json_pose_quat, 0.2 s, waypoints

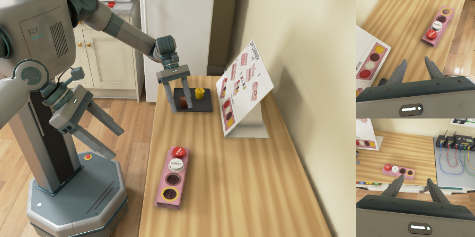R 600 -257 295, 60 24 -76, 37 -93 0, 80. L 597 173 121, 46 -32 -83, -57 -82 0, 63. Base. Camera 990 -669 834, -34 69 -64, 89 45 2
{"right": {"position": [0.600, -0.257, 0.295], "rotation": [0.065, -0.923, -0.177, -0.337], "gripper": 0.080}, "left": {"position": [0.597, 0.173, 0.121], "rotation": [0.087, 0.913, -0.284, 0.282], "gripper": 0.063}, "base": [0.000, 0.000, 0.000]}

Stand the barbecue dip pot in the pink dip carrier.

{"right": {"rotation": [0.064, -0.923, -0.177, -0.337]}, "left": {"position": [0.554, 0.281, 0.117], "rotation": [0.089, 0.913, -0.283, 0.280], "gripper": 0.062}}
